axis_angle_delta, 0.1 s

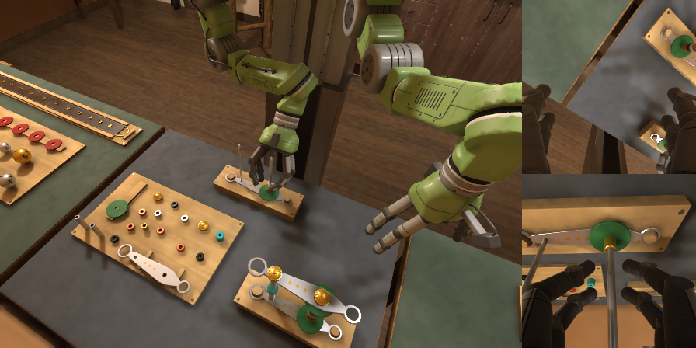R 347 71 950, 58 0 -82, 0 100 0, 30, tips 18 -23 147, 18 23 146, -18 22 147, -18 -22 147. L 422 395 1081, 0 0 -100, 59 -81 0, 126, tips 18 74 147, 18 -74 147, -18 -74 147, -18 74 147. Base. Camera 768 258 1540, -57 -28 -77, -45 89 1

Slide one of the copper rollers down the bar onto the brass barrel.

right position: 0.0 0.0 4.9; rotation: -0.10 0.13 0.99 0.5; gripper: 3.0; thumb: 0.0 0.0 0.0; index: 0.0 0.0 0.0; middle: 0.0 0.0 0.0; ring: 0.0 0.0 0.0
left position: 0.0 0.0 0.0
